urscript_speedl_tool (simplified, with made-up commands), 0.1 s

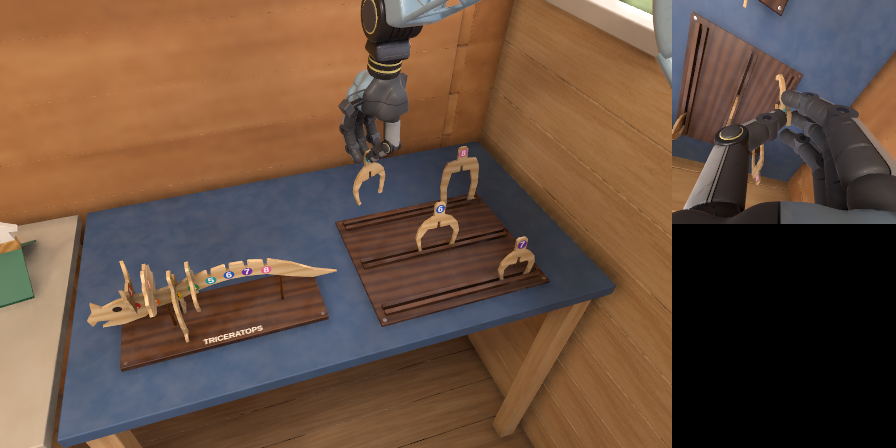R 69 539 802, -7 100 6, -66 -9 74, 1, tips 0 -7 175, 30 5 176, 0 17 179, -30 5 176. Camera 778, 0 68 73, 100 1 0

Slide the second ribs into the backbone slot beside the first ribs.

speedl(in_tool([0.234, 0.043, -0.032, -0.06, 0.08, -0.73]), a=5)
rq_move(255)
set_thumb([0.000, 0.000, 0.000])
set_index([0.000, 0.000, 0.000])
set_middle([0.000, 0.000, 0.000])
set_ring([0.000, 0.000, 0.000])
